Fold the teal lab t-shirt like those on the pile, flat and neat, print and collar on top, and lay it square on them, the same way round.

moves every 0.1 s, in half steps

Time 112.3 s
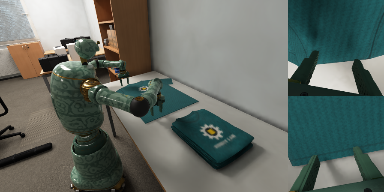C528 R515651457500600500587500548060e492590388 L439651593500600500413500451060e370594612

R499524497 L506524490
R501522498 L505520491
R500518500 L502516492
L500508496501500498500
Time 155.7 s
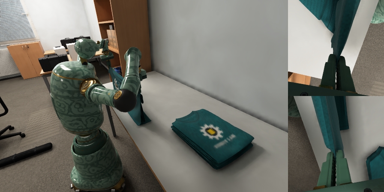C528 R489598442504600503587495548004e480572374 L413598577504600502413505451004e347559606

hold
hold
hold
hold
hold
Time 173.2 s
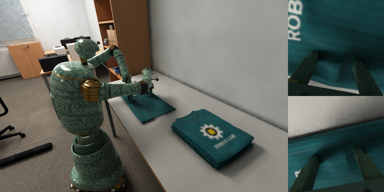C528 R502657538500600500548500412062e491603466 L460657515500600500549500413061e433556564

R495506504 L496506507
R498506503500500500496 L497504505500500500496
R497506505 L497504505
R497504505500500500496 L497506505500500500496
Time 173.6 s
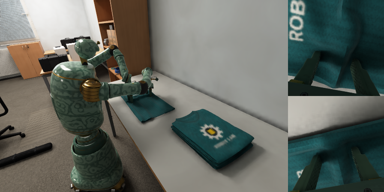C528 R501657539500600500548500412054e491603467 L460657516501600500549500413054e433556564

R497506505 L496504507
R498506503500500500495 L497504505500500500496
R497506505 L497506505
R497506505500500500496 L497506505501500503495
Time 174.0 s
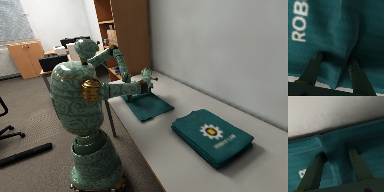C528 R501657540501600500548500412045e491602468 L459657517501600500549499413046e432555565

L496506507
R498506503500500500496 L497504505500500500497
R497506505 L496506507
R497506505500500500495 L496506507500500500495
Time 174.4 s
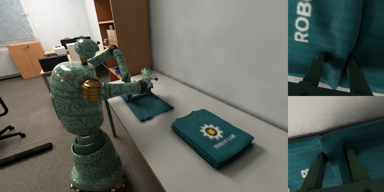C528 R501657541501600500548500412038e490602468 L459657518501600500549500413038e432555566

R497506505
R498506503499500502496 L497506505500500500496
R497506505 L496504507
R497506505500500500495 L496506507502500501495
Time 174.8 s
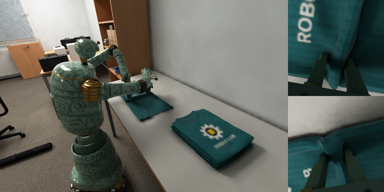C528 R500657541500600500548500412030e489602469 L458657518501600500549499413030e431555567

R495506504 L497506505
R496506503500498500496 L497506505500500500496
R497506505 L496506507
R497506505500500500495 L496504507499500502495
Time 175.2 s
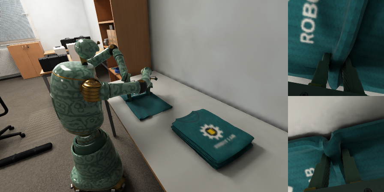C528 R500657542501600500548500412022e489602470 L458657519501600500549499413022e431555567

R497506505
R497506505500500500491 L497506505502502501491
R497506505500500500491 L496506507502502501491
R498506503500500500495 L497506505500500500494
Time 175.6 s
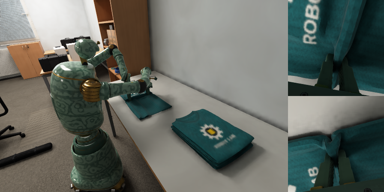C528 R499657543501600500548499412010e488602471 L458657520500600500548500412011e431555568

R499506502500500500495 L498506503500500500494
hold
hold
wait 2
R498500503501498503500 L497496505
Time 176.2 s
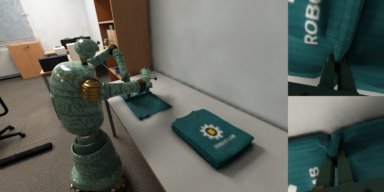C528 R499657543501600500548499412007e488602471 L457657520501600500548499412007e431555568

R496490507 L493486508501498503500
R493478512503498504500 L493474512
R489466515503500502500 L490466513502500501500
R488462516503500502500 L489462515
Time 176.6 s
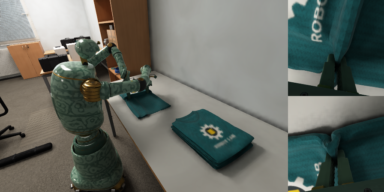C528 R498653545499600501549502413007e488600472 L456652522500600500549500413006e428551570

R490462517503500502500 L488464516
R490464517503500502500 L489464519
R489464519505500503500 L488466521
R487466520505500503500 L488466521
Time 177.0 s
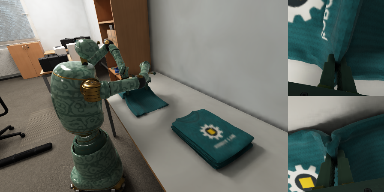C528 R496644550497600504549505413007e487596475 L454644527500600500549501413006e422546574

R488466521506500501500 L488466521
R489466519505500503500 L487466518
R489464519505500503500 L488464516
R488462516507500504500 L488464516
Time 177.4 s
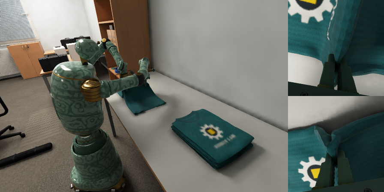C528 R494638553495600507549509413007e486592477 L452638530500600501549501413006e416542578

R489462515507500504500 L491462516
R492462514507500504500 L491462516
R492462514505500503500 L492462514
R493468512505500503500 L492468509
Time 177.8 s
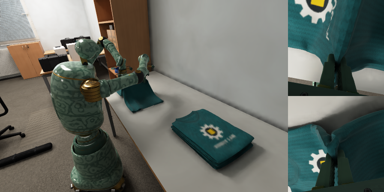C528 R491629557492599512548514414007e485588479 L450629534500600500549500413006e409539581

R495476509 L494478506
R498488503 L496488503
hold
hold
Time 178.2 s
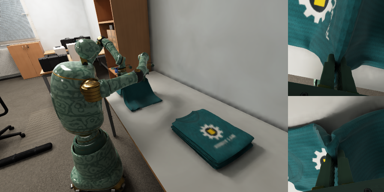C528 R491627558492599513548515414007e484586480 L449627535500600501549501413006e407537581

R498498499503500499500
hold
hold
R500494500 L500494500
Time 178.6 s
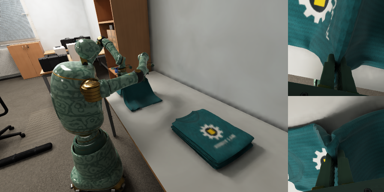C528 R491627558492599514548516414007e485586479 L449627535499600501549501413006e407537581

R500488500 L500488500498500499500e494504510
R497480501 L499480502e488504516
R496474503503500499500 L496476503e489506515
R497468505505500498500 L495470504501500498500
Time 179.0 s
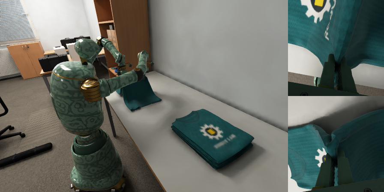C528 R491623558492599515548517414007e484584479 L449623535500600500549500413006e405538584

R498464503507500499500 L495466504
R496462503506502501500 L496462503502500497500e481492505
R496462503504502500500 L496462503e484500512
R498464503505500498500 L498462503501500498500e486498508
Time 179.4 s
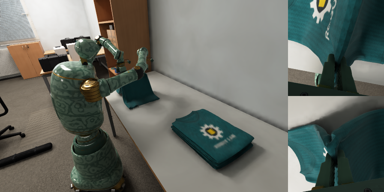C528 R490615559493598519547520414007e485581479 L449615536502600501548500413006e401537586

R498464503507500499500 L498462503501500498500e486492501
R497462501507500499500 L498464499e487494502
R497462501505500498500 L498464499501500498500e490500506
R500462500505502498500 L498462499502500497500e489496503
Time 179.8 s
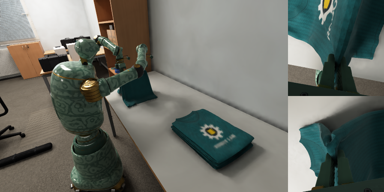C528 R490608560493597523547524415007e485577478 L449608537504600501548499412006e398536586

R500462500507502499500 L498462499e489492499
R501460498509500500500 L501460498504500497500e492492498
R501460498507500499500 L501460498502500497500e495498502
R503460499507502499500 L501462498502500497500e495498502
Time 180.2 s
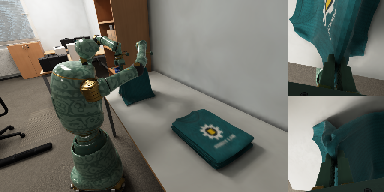C528 R491599559494596528547528416007e486574476 L449599536506600503548500413006e396535587

R503460499507502499500 L501462498502500497500e495498502
R504462497507502499500 L504462497502500497500e500500500
R504462497508502498500 L504464497502500497500e498498499
R504466497506502497500 L504466497502500497500
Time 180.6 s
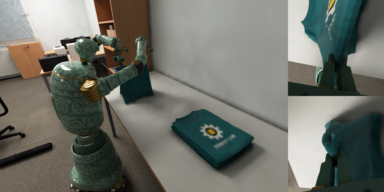C528 R491592559495594534546532417007e486570475 L450592536509600504548500412006e396534587

R505468498505502496500 L505466498502500497500
R512468500505502496500 L510466499504500497500e503492490
R516468500503502495500 L516468500502500497500e512502495
R524470502503502495500 L522472501502498497500e515504494
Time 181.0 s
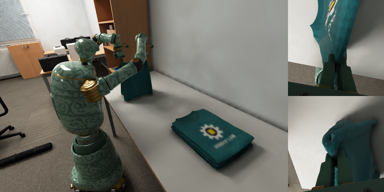C528 R494585559499593536546532417007e485566474 L453585536511599506548500412006e396533585

R528472504504502493500 L528474504
R529478505504502493500 L530478503501500498500
R532482504504502493500 L530482503
R531488506503502495500 L529488505501500498500
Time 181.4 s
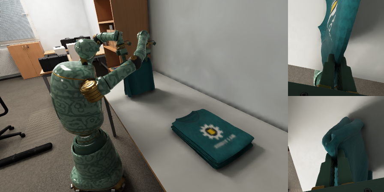C528 R501581560503593538546532417007e483563476 L459581537512599506549500413006e399533583

R531490506503502495500 L531490506
R533492507504502493500 L533492507
R535492508504502493500 L533492507
R532494509505502496500 L530496508
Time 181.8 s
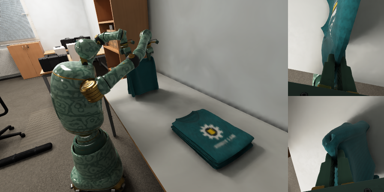C528 R508580562507592539546532417007e480560478 L466580539512599506549500413006e403534581

R525494509504502497500 L526496508
R519496506502502497500 L520498505
R514498503 L512498502
L506498501
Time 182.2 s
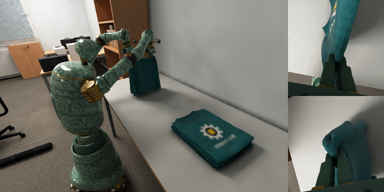C528 R512580563509591540546532417007e476559482 L470580540512599507549500413006e406535579

R502498501
hold
hold
hold
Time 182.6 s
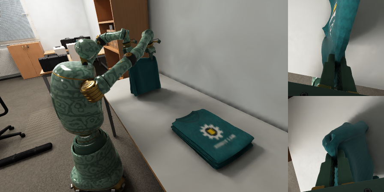C528 R512580563509591540546532417007e475559482 L471580540512599507549500413006e406535579

hold
hold
L497498496
hold
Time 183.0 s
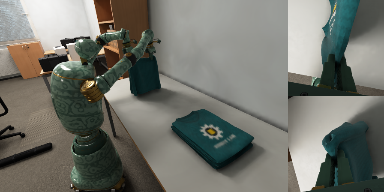C528 R512580563509591540546532417007e475559482 L471580540512599507549500413006e406535579

hold
hold
hold
hold
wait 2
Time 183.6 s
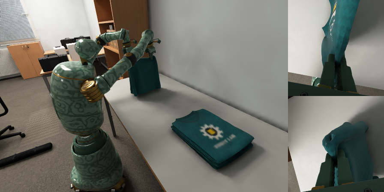C528 R512580563509591540546532417007e475559482 L471580540512599507549500413006e406535579

hold
hold
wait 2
B500497500
B501491500
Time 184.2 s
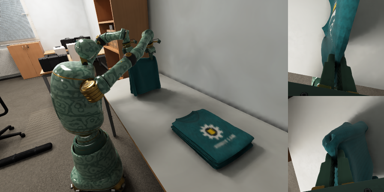C528 R512580563509591540546532417007e475559482 L471580540512599506549500413006e407535579

B501483500
B502476500
B502468500
B503461500
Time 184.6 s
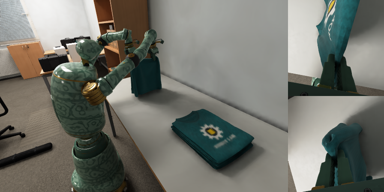C528 R519580553509591540546532417007e480559474 L477580530512599506549500413006e412535571

B503454500
B504448500
B504442500
B504438500
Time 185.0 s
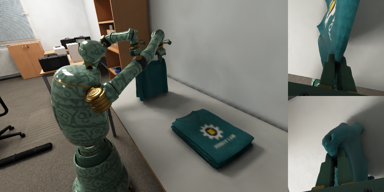C528 R531580534509591540546532417007e492559456 L489580511512599506549500413006e424535553

B505434500
B505431500
B505428500
B505426500
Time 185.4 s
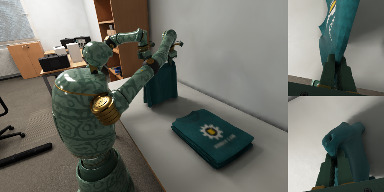C528 R547580509509591540546532417007e508559432 L505580486512599506549500413006e439535528

B505426500
B505426500
B506427500
B505429500
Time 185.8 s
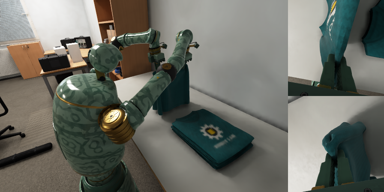C528 R562580486509591540546532417007e525559405 L520580463512599507549500413006e456535502

B505433500
B505436500
B504440500
B504444500
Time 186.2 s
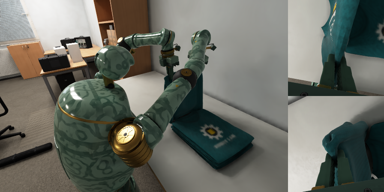C528 R578580461509591540546532417007e539559383 L537580438512599507549500413006e471535479

B504450500
B503457500
B502464500
B502471500
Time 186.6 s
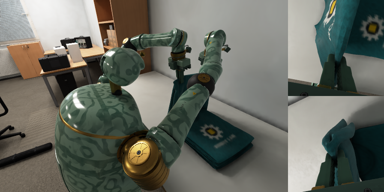C528 R587580447509591540546532417007e550559367 L545580424512599507549500413006e481535463

B501479500
B501487500
L496498503
hold
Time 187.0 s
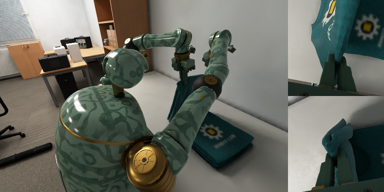C528 R590580442509591540546532417007e553559362 L549580419512599507549500413006e484535458

hold
hold
hold
hold
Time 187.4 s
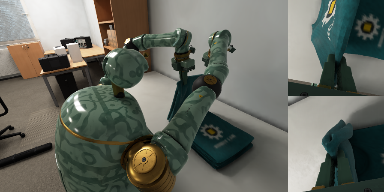C528 R590580442509591540546532417007e553559362 L549580419512599507549500413006e484535458

hold
R498498499
hold
hold
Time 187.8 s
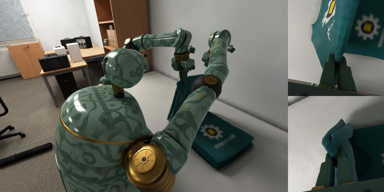C528 R590580442509591540546532417007e553559361 L548580419512599507549500413006e484535458

hold
hold
hold
hold
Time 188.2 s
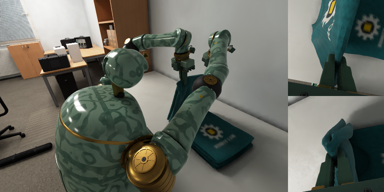C528 R590580442509591540546532417007e553559362 L548580419512599507549500413006e484535458

hold
hold
R492496498501500503500 L494500499501500498500
R486496497502498505500 L490504497502500497500
R482496495501496510500 L484504496505500496500
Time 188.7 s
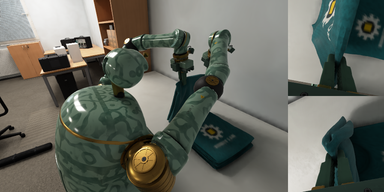C528 R588580442506591541546534418007e554559361 L547580419513599508549500413006e484535459

R478496494500496512500 L480504495506500494500
R475494495500496512500 L478504494506500494500
R476496493500496512500 L476506493504500493500
R478496494501494514500 L476506493504500493500
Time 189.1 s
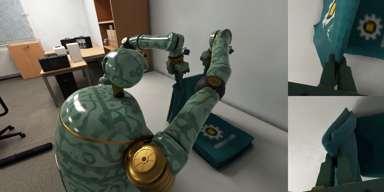C528 R584579441497591541545538419007e555559360 L543582418518598511549501413006e480533460

R478496494501494514500 L478506494506500494500
R478496494500496512500 L478506494506502494500
R477496492500496512500 L478506494506500494500
R479496493499496513500 L476506493506500494500
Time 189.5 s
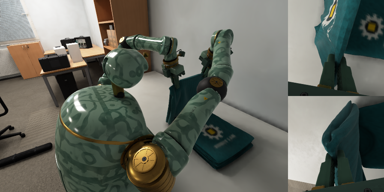C528 R579578440487590541544542421007e556559359 L538584417523596515549502413006e477532462

R478496494499494513500 L476506493506500494500
R475496495500494512500 L476504493504500493500
R478496494500494512500 L478504494504500493500
R482496495500496512500 L482504495505500496500
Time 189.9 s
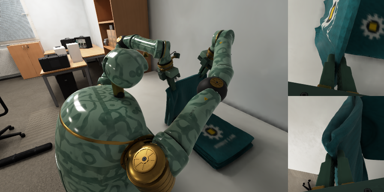C528 R575578439477589540543546422007e556560359 L534585416527594518549503413006e474531462

R484496496502496508500 L486504497504500497500
hold
L497500498
R498498499499500502500
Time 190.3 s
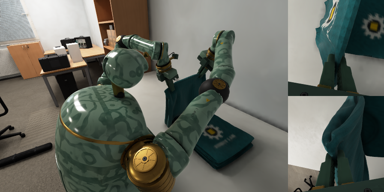C528 R574578438475588540543547423007e558560358 L533586416528594519549504413006e473530462

hold
hold
R500498500 L498498499
hold
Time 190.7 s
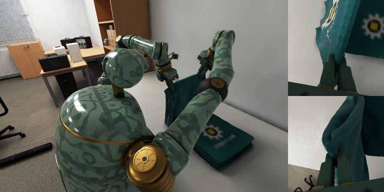C528 R574578439474588539543547423007e557560359 L533586416528594519549504413006e473530462

hold
hold
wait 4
B500507500
B500521500
